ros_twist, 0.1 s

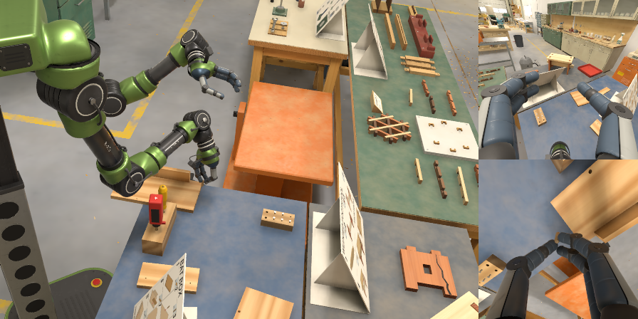R 537 -98 915, -2 7 -100, -27 96 7, 0, tips 0 -9 145, 12 8 147, -12 4 146. L 575 -142 1309, 29 -93 -21, -96 -29 -3, 59, tips 0 38 145, 12 -37 146, -12 -37 146. Base. Camera -158 -1210 2108, 46 61 -64, 84 -54 9

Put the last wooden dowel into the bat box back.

right_twist: {linear: {x: -0.183, y: 0.109, z: -0.080}, angular: {x: -0.06, y: -0.07, z: 0.47}}
right_gripper: {position: 0.000}
right_thumb: {thumb_x: 0.000, thumb_y: 0.000, thumb_z: 0.000}
right_index: {index_x: 0.000, index_y: 0.000, index_z: 0.000}
right_middle: {middle_x: 0.000, middle_y: 0.000, middle_z: 0.000}
left_twist: {linear: {x: 0.000, y: 0.000, z: 0.000}, angular: {x: 0.00, y: 0.00, z: 0.00}}
left_gripper: {position: 0.059}
left_thumb: {thumb_x: 0.000, thumb_y: 0.000, thumb_z: 0.000}
left_index: {index_x: 0.000, index_y: 0.000, index_z: 0.000}
left_middle: {middle_x: 0.000, middle_y: 0.000, middle_z: 0.000}
cmd_vel: {linear: {x: 0.000, y: 0.000}, angular: {z: 0.00}}
